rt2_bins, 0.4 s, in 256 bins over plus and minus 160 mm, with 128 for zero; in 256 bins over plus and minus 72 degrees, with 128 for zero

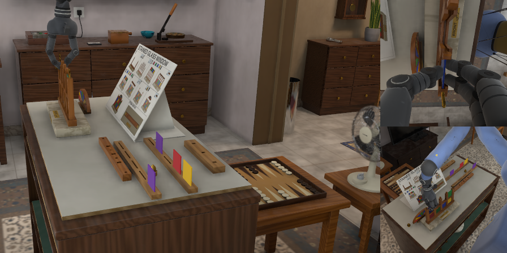R 561 75 216, -7 0 -100, -100 -2 7, 0, tips 0 -11 176, 15 11 178, -15 10 178. Base. Camera 349 -1748 610, 36 87 -34, 93 -37 4

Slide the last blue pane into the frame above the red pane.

0 128 128 126 128 128 128 250 128 119 131 128 134 129 128 135 130 128 128 128
